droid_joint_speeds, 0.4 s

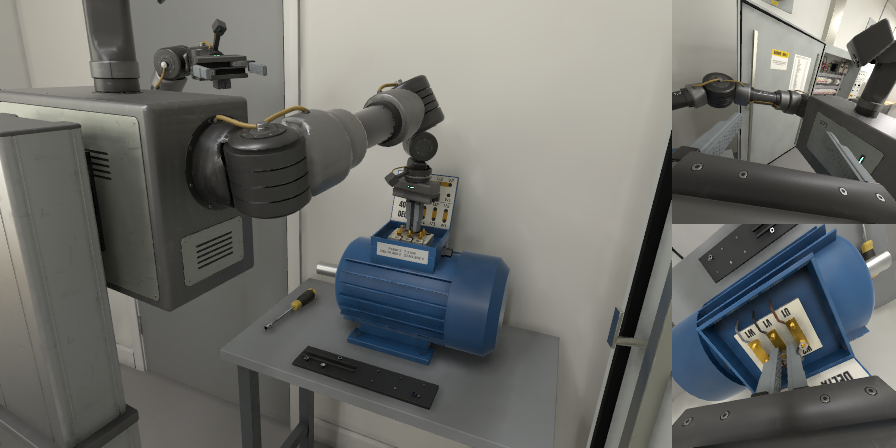R joints 100 10 -121 46 -76 27 139, 678 -239 302, 0 0 -100, 21 98 0, 9. L joints 72 29 -24 116 -58 44 -89, 370 61 673, -46 -89 -7, -88 46 -6, 110. Torso joints 778. Base. Camera -394 -632 701, 81 47 -33, 51 -86 2

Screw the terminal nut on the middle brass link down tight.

[-0.02, -0.01, 0.06, -0.05, -0.05, -0.05, 0.07, 0.78, 0.00, 0.00, 0.00, 0.00, 0.00, 0.00, 0.00, 0.00, 0.000, 0.000, 0.000, 0.000]
